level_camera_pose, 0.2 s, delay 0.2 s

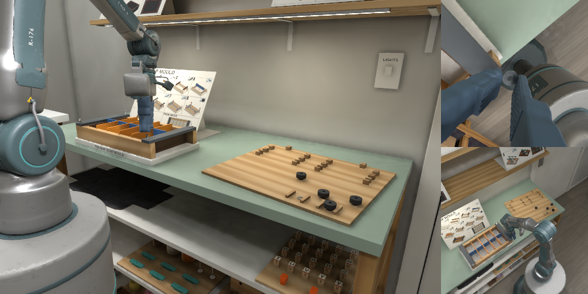R -225 233 915, 1 97 -24, 0 -24 -97, 17. Base. Camera 359, 0 30 95, 100 -1 0
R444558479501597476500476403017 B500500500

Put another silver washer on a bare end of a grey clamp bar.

R440563484500597477500477403013
